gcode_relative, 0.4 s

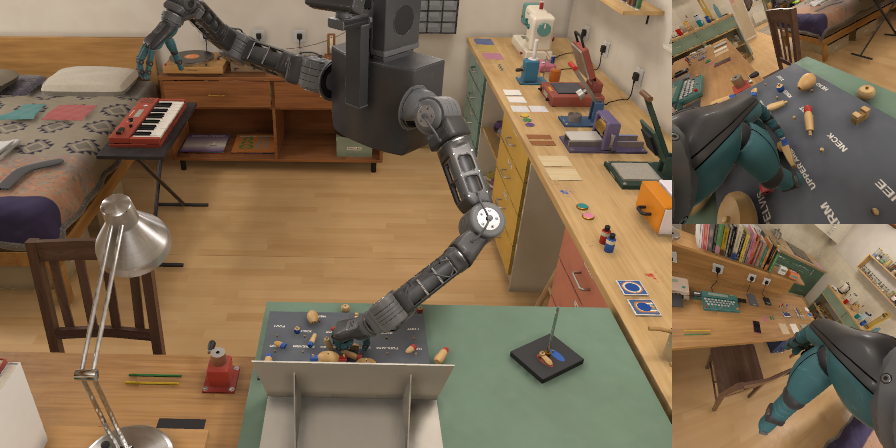R 478 -435 610, 0 0 -100, 100 0 0, 96, tips 15 -12 123, 21 106 124, 4 106 125, -13 107 122. L 455 334 23, -22 -14 -97, -56 83 0, 38, tips 15 -10 124, 15 -84 125, 6 -44 74, -10 -40 66. Base. Camera 1362 1229 1186, -59 -62 -52, -72 69 0

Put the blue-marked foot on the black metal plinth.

T2 G91 G1 X0.0 Y0.0 Z0.0 A0.0 B0.0 C0.0 S30.8
T2 M100 (thumb) -0.3 -5.2 0.1
T2 M100 (index) -0.7 5.5 -0.6
